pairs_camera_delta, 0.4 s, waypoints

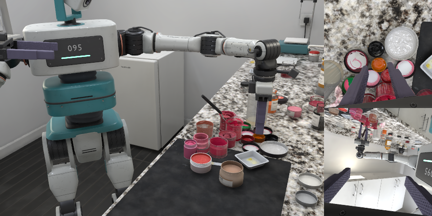R -333 -174 902, 97 -1 26, -24 -36 90, 128. L 326 63 999, 4 92 39, -27 38 -88, 45. Camera 508, -3 -92 -39

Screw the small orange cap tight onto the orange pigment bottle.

L: position x=+2 y=+29 z=+9
